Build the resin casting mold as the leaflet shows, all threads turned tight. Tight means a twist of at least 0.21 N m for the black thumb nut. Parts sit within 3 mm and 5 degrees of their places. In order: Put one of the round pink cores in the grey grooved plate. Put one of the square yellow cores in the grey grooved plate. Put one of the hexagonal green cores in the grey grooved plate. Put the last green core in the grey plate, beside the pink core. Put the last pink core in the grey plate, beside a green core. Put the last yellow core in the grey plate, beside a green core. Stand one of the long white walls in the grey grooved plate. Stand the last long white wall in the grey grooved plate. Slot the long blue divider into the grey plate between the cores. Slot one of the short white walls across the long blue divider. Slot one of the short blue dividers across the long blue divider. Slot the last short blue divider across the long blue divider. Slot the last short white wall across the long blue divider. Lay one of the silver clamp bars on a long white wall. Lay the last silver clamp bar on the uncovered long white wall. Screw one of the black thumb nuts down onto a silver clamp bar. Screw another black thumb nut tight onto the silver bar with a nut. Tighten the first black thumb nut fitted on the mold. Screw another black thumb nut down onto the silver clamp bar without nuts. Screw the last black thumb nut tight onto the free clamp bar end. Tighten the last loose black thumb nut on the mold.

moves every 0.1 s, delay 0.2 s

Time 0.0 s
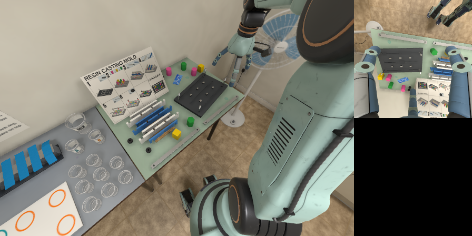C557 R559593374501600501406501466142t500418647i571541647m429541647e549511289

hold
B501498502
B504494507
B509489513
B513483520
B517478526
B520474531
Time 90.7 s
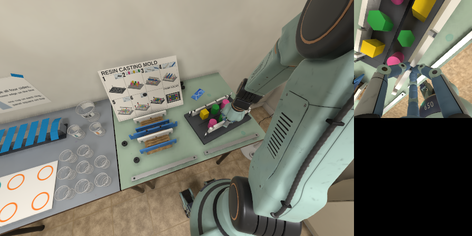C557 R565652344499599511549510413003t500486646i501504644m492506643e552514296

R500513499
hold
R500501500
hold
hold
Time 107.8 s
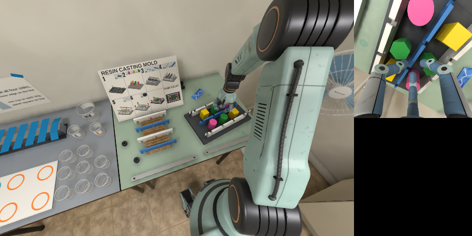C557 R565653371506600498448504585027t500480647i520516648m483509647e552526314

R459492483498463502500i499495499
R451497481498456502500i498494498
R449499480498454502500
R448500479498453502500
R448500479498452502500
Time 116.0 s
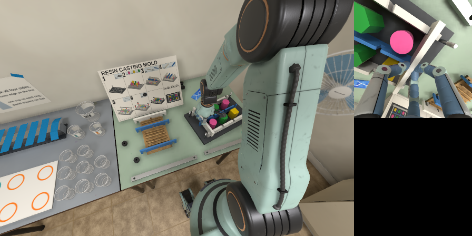C557 R536659353503600502412503452006t500485646i506507643m495507643e539522308

Rt500506498i495496497m505495497
Rt500499500i501500500m499500500
Rt500497500i503502500m497502500
Rt500497499i503502500m497502500
hold
Rt500498500
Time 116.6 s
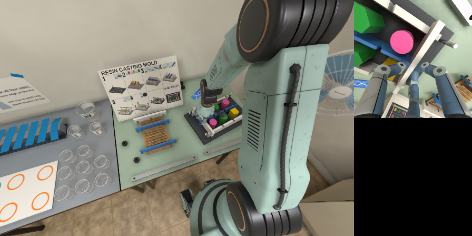C557 R536659353503600502412503452011t500482647i508509644m493509644e539522308

Rt500499500i504500501m495501501
Ri505500502m493500502
hold
Ri504501502
Rm497501501
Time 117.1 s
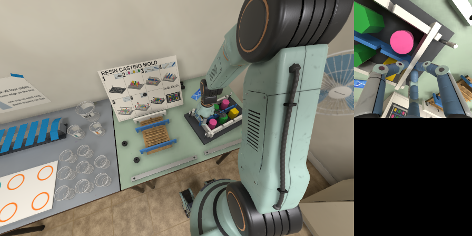C557 R536659353503600502412503452018t500480646i513509645m487510645e539522308

Ri503500501
R500499500
R500492500
R499485499500501500500
R492484495500506500500
R483486490500514500500
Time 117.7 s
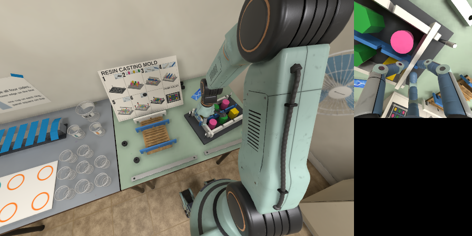C557 R536657353503600502412503453023t500480646i517509646m484510646e540520305

R469491484500525501500
R458497477500535501500
R452500473500540501500
R449500472500542501500
R449500472500543501500
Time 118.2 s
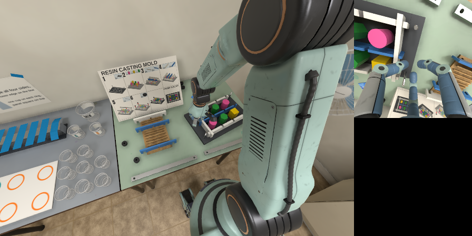C557 R521652345503600502400503494023t500480646i517509646m484510646e533517298

R449500472500544501500
R449501472500543502500
R449501472499542502500
R452504473499540502500i500501500m499500501
R457509477499536501500
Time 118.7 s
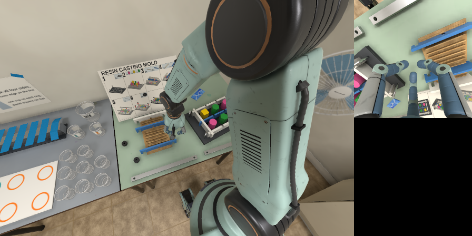C557 R493652330502600501427501568023t500480646i517509646m484510646e522517292

R470514484499525501500
R484516491500514501500
R493511497500506501500
hold
R500500500
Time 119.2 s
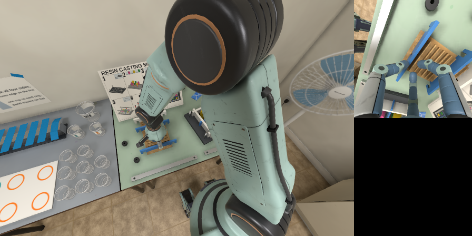C557 R477658320501600500466500594024t500480646i517510647m483511647e512522293

hold
hold
R499503499
R499506499
R499511499
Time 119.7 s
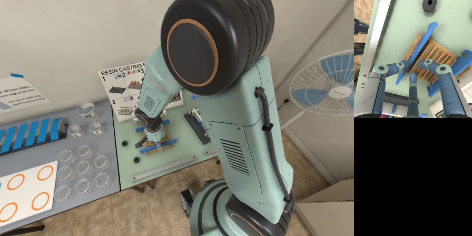C557 R476659320500600500467500594024t500480646i517510647m483511647e512522293

R500514499
R500512500
R500508500
R500504500
hold
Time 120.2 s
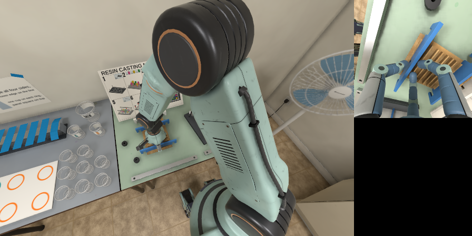C557 R476665320500600500467501594024t500480646i517510647m483511647e508525296

R500500500
Rt500504501i496497500m505497500
hold
Rt500504500i496497500
Rt500506500i496497500m505497500
Rt500506500i496498500m505497500
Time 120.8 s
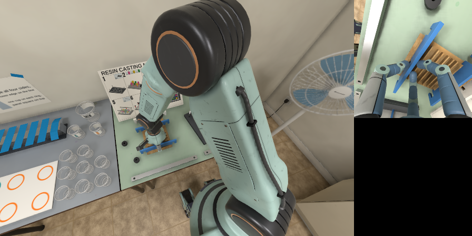C557 R476665320500600500467500594016t500484647i514508647m486508647e508525296

Rt500501500i498499500m505497500
Rt500499499i500500499m506496499
Rm506495499
Rt500504499i498498499m503497498
Rt500513494i487492493m511492492
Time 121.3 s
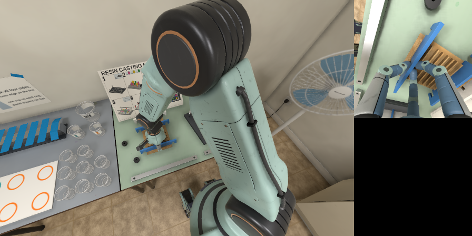C557 R476665320500600500467500594010t500485647i512507647m491506648e508525296

Rt500522489i477487485m520487483
Rt500526485i474484480m526482477
Rt500524485
Rm525483478
Rt500523486
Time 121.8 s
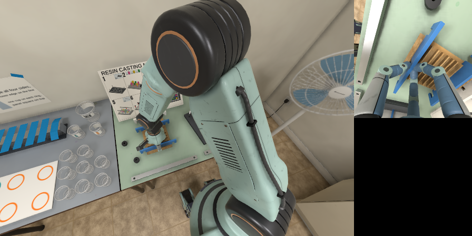C557 R476665320500600500467501594002t500487646i506506644m495505646e508525296

hold
hold
R500492500
R501482501
R504466503501502501500
R510455505500505500500
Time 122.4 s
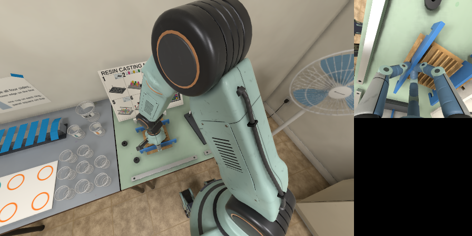C557 R476663320500600500467500594002t500488646i506506644m495506646e511523294

R523454512500512500500
R536462520500518500500
R545476526499523500500
R549490528499525500500
R551497529500526499500
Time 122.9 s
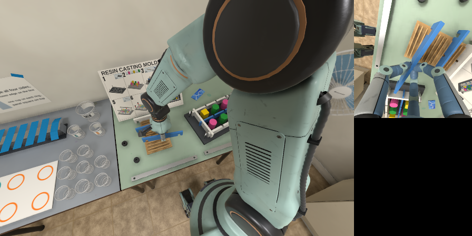C557 R488641327499600500487500599002t500488646i506506644m495506646e528512286

R552500528500526499500
R552501528500526499500
R552501530500527499500
R551501530500527499500
R551501529499526500500
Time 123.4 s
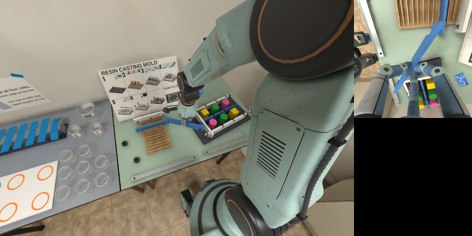C557 R516640342498600499536501593002t500488646i506506644m495506646e537512289

R552501529499526500500
R552503529500525499500
R548512527500524499500
R542521524500522499500
R530523517500515499500
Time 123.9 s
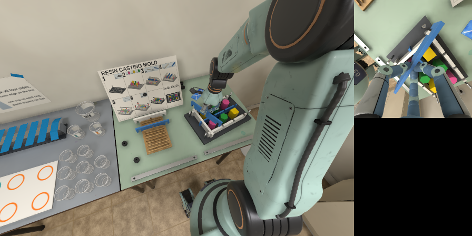C557 R544640358497600499576503565002t500488646i506506644m495506646e546516300

R517520510500508499500
R507512504500504499500
hold
hold
hold
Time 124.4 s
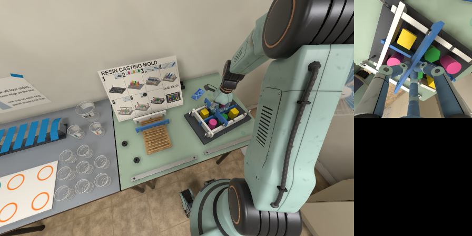C557 R556650364497600499587503548002t500488646i506506644m495506646e550522308

hold
R499502499501500500500
R499506499
R500510500
R500514500
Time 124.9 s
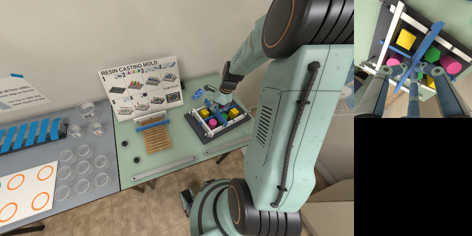C557 R556651364498600500587502549002t500488646i506506644m495506646e550522308

R500516500
R500516500
R500512500
R500507500
hold
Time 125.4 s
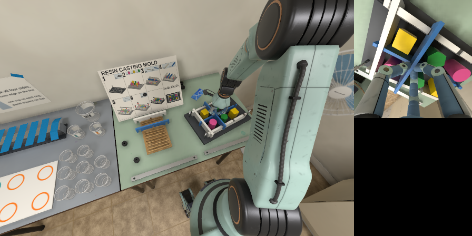C557 R556658364498600500587502549002t500488646i506506644m495506646e550526313

hold
hold
R500500500t500512494i488492492m513490491
Rt500499500i499500500m501500500
Rt500498500i502501500m498501500
Rt500496500i503502500m497502500
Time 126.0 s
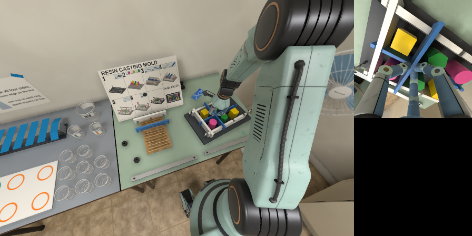C557 R556659364498600500587502549003t500487647i506506644m495506646e550526314

Rt500496499i505502500m493503499
Rt500495499i506502501m492502500
Rt500498500
Ri504501501
Rt500501501m498500501
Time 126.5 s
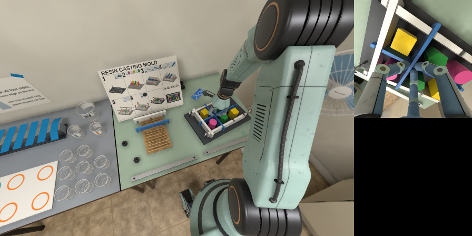C557 R556659364498600500587502549016t500481646i512508645m488509646e550526314

Rt500501500i502500501
hold
hold
R500493500
R499484500
R492477498501496500500
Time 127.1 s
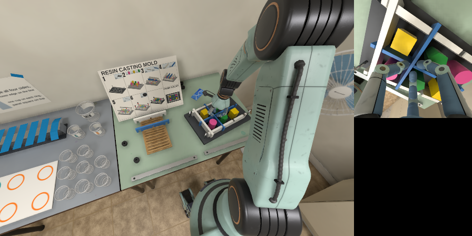C557 R556658364498600500587502549020t500482646i515509647m485509647e550526313

R482475497501492499500t500498500i502501500m498501500
R467482495500486499500
R454492494500479500500
R447499492500476500500
R445500492500475500500
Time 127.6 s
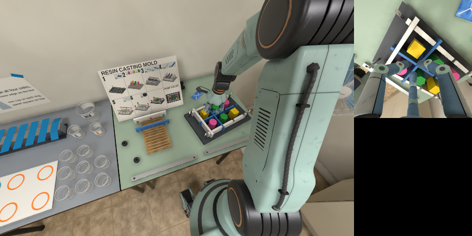C557 R542648362499600500575501566023t500480646i517510647m483510647e544520305

R444500492500475500500
R443500492500475500500
R444500492500475501500
R444500492500475501500
R443501491500475500500
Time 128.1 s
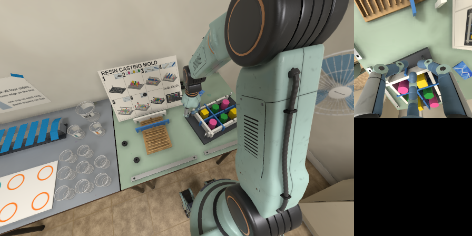C557 R511648357500600500536500593024t500480646i517510647m483510647e531521303

R443501491500475500500
R443501492500475501500
R445503492500475501500
R448512493500476500500
R454521494500479500500
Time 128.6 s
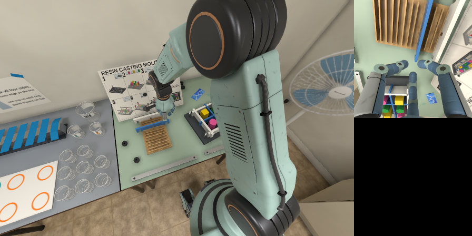C557 R480649353500600500489500599024t500480646i517510647m483510647e517525303

R469523496500486501500
R483518498500493501500
R494510498500497501500
hold
R500500500
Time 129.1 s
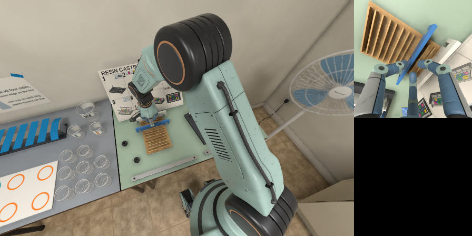C557 R465659350500600500466500594024t500480646i517510647m483510647e506534306

hold
hold
R502503502500501500500
R503506503
R502510502
R500513501
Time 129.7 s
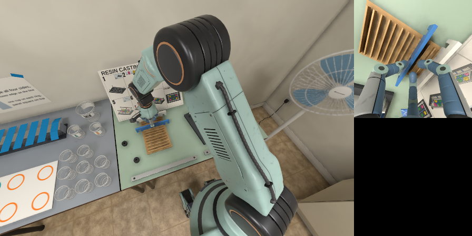C557 R465660351500600500467500594024t500480646i517510647m483510647e506535307

R499512500
R500508500
hold
R500501500
Rt500505500i496497500m505497500
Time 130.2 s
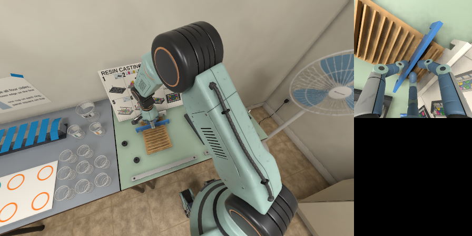C557 R465665351500600500467500594024t500480646i517510647m483510647e505537309

hold
Rt500505500i495497500
Rt500505500i495497500m505497500
Rt500505500i495497500m505497500
Rt500499500i497499500m505497500
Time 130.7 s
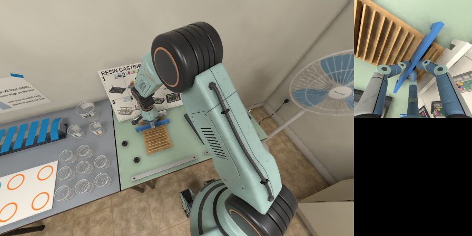C557 R465665351500600500467500594013t500485647i513507647m488507647e505537309

Rt500499499i500500499m506496499
Rm507495499
Rt500508497i492495496m507495495
Rt500518492i482489489m516490488
Rt500525486i473484480m524485478
